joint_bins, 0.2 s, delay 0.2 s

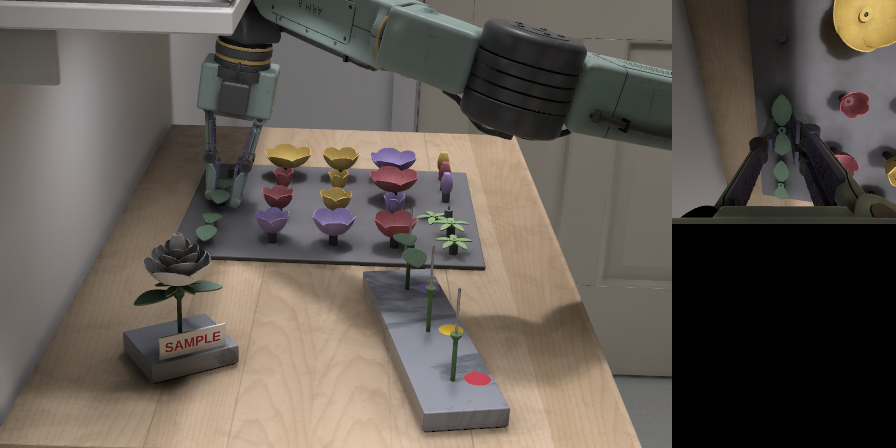R joints -31 104 87 79 83 91 43, 837 -94 880, 14 1 -99, -99 2 -14, 17. Torso joints 573. Base. Camera 702 1134 1327, 0 -93 -37, -100 -1 3

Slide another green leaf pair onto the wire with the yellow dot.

115 132 126 156 149 111 110 33 128 128 128 128
